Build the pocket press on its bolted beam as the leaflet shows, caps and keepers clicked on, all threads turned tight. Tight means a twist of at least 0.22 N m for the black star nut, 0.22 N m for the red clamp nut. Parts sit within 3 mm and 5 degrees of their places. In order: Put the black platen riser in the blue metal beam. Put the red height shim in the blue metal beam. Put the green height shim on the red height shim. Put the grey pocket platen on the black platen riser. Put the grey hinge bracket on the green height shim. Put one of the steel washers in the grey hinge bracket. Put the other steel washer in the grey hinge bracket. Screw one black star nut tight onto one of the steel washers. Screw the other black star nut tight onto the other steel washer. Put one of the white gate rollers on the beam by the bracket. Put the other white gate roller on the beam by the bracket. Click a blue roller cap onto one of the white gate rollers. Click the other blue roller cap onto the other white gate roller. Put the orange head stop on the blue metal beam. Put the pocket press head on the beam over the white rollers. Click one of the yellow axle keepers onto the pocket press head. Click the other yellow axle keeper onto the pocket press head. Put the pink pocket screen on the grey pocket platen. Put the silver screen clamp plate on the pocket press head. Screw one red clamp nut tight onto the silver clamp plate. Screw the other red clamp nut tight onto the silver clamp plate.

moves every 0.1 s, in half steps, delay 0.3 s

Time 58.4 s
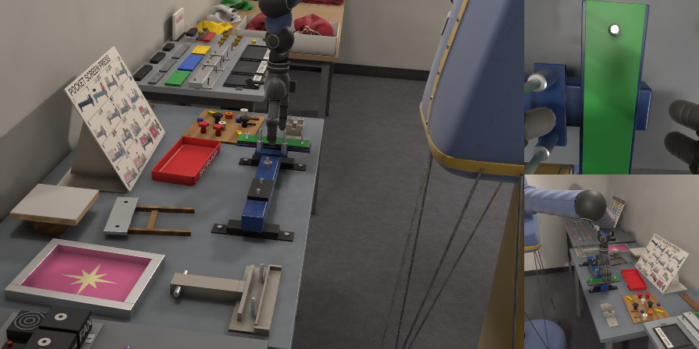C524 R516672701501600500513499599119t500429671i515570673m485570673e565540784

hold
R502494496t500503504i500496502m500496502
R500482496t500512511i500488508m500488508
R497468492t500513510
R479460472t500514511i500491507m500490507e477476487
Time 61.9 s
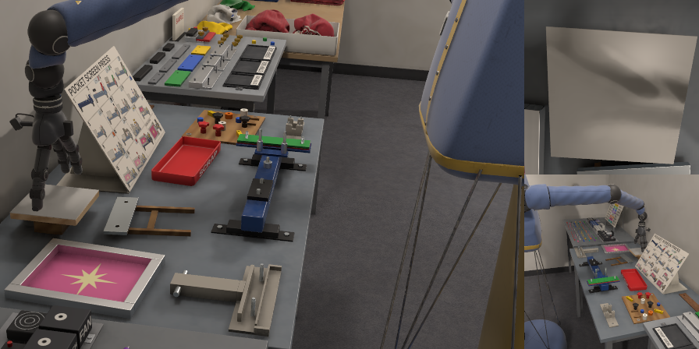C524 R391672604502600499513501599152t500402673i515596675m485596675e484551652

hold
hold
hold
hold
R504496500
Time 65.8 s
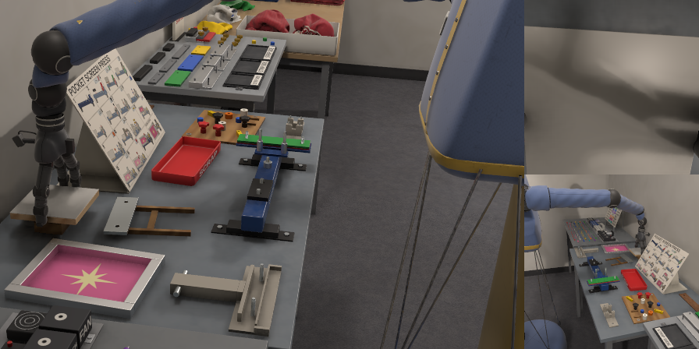C524 R390681606500600500513500599144t500416678i515582679m485582678e484557652

R502466500
R504482498
hold
hold
hold
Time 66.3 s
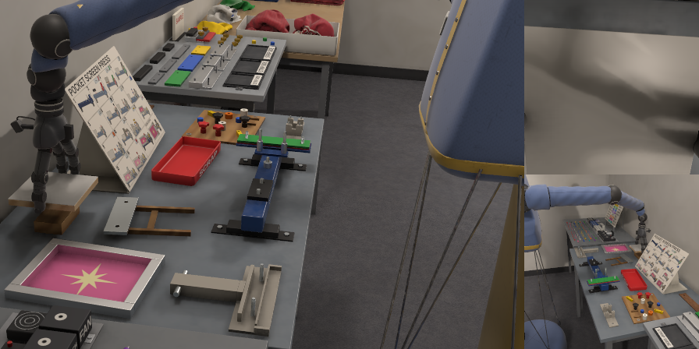C524 R390673606500600500513500599144t500416678i515582679m485582678e484551654

B499501500
B494507500
B484518500
B473529501
B467536501
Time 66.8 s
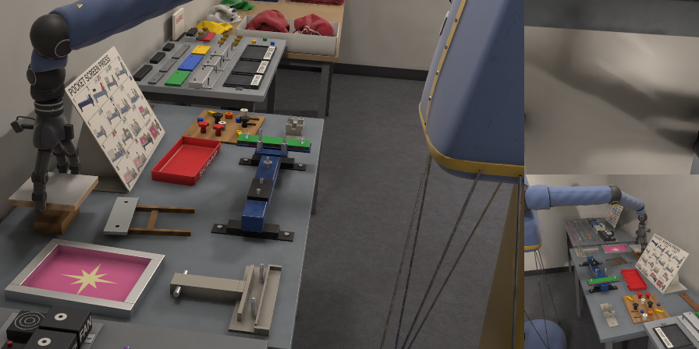C524 R390674606500600500513500599144t500416678i515582679m485582678e484551654

B465538501
B469534500
B477525500
R497504510500500500500 B488513500
hold
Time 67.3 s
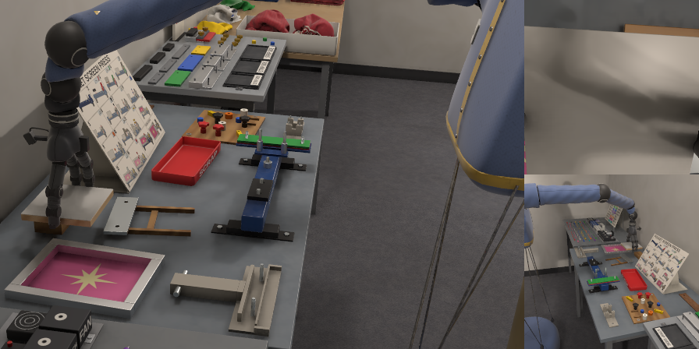C524 R404673586500600500513500599144t500416678i515582679m485582678e495551638

hold
hold
R507488495
hold
hold
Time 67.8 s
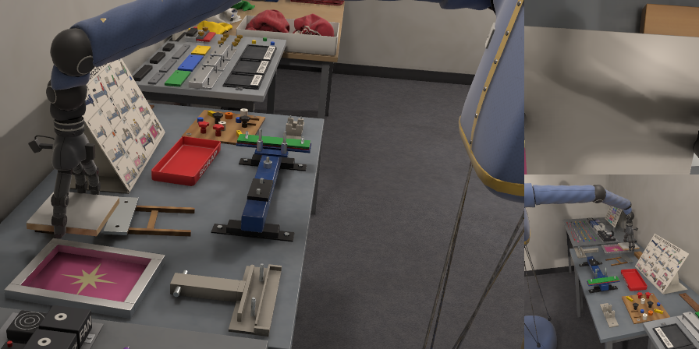C524 R407675582500600500513500599144t500416678i515582679m485582678e501552630

hold
hold
R516492504
R531490509
R552486522
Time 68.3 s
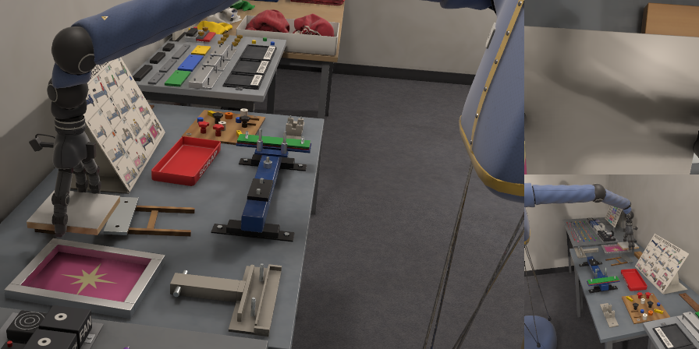C524 R407674582500600500513500599144t500416678i515582679m485582678e501551630

R569486532
R588482540
R604482545
R611480548
R613482548
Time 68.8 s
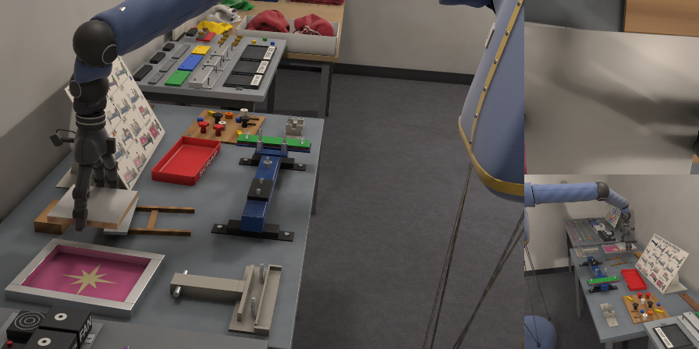C524 R419672587499600500513500599144t500416678i515582679m485582678e501546646

R615484549
R613482550
R613480550
R613482550e537484584
R615484551
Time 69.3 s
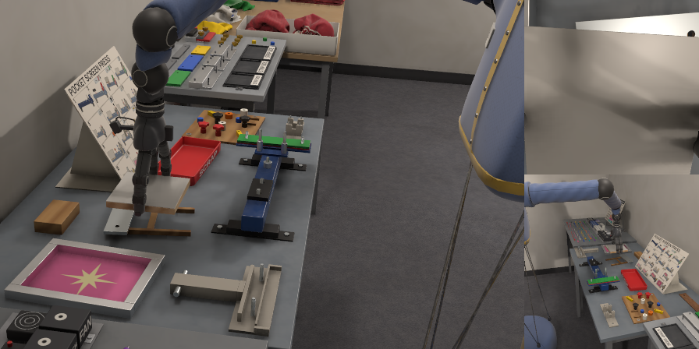C524 R448668600498600500513500599144t500416678i515582679m485582678e508539677

R613482548
R613482548
R611482548
R609484548e547490569
R604484545e547490565
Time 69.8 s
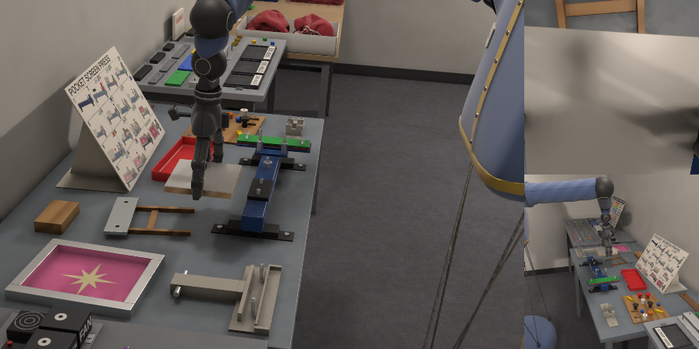C524 R477664614498600500513500599144t500416678i515582679m485582678e519535701

R586486537500502498500e542496557
R567492527e532502542
R543504515e518508524
R521514506e507514511
R508512501e502512504
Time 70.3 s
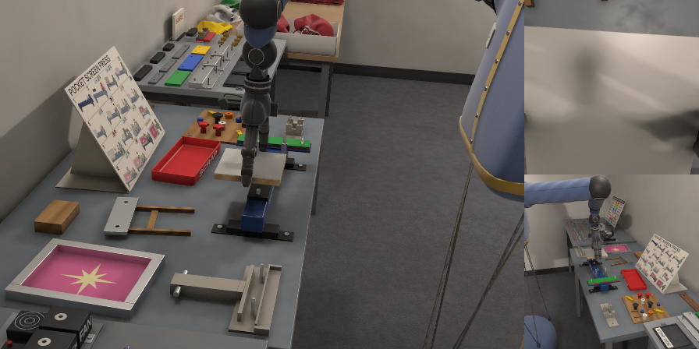C524 R503661625498600499513501599144t500416678i515582679m485582678e531533719

hold
hold
hold
hold
hold
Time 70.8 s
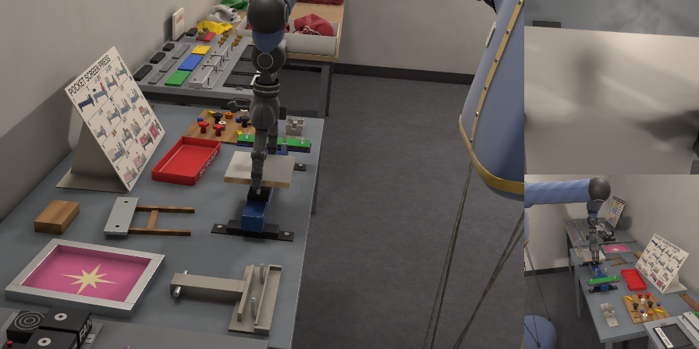C524 R507664627500600500514500599144t500416678i515582679m485582678e533534722

R500494496
hold
R500494496
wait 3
R502506498t500526505i500477504m500477504
R504516500500498502500
R504520500
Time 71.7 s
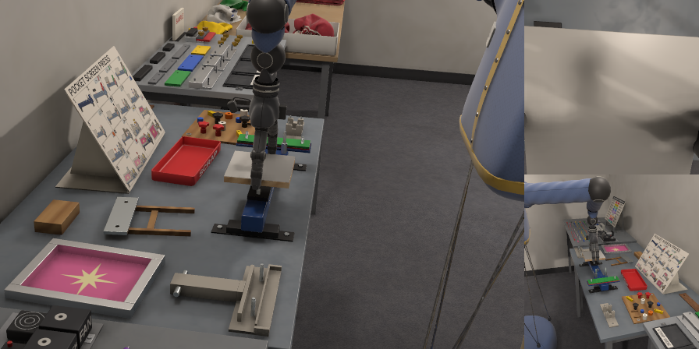C524 R507664627500600500514500599144t500416678i515582679m485582678e533534721

R502516498
R502512498
R502508498
R502506498
R502508498
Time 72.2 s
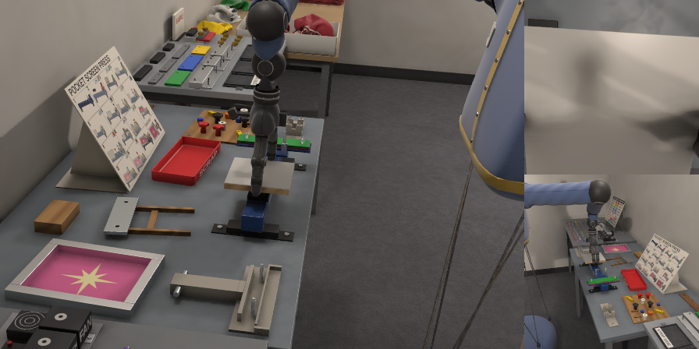C524 R507669627499600499513501599144t500415678i515582679m485582678e533537722

R502506498
hold
hold
R502498496t500520504i500483503m500483503
Rt500507502i500494502m500494502
